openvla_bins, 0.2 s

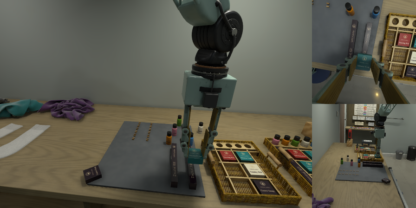R 126 144 496, -5 92 38, 100 7 -4, 45. Base. Camera 442, 2 -92 -39

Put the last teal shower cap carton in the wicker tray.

166 127 132 129 127 127 57 128 128 128
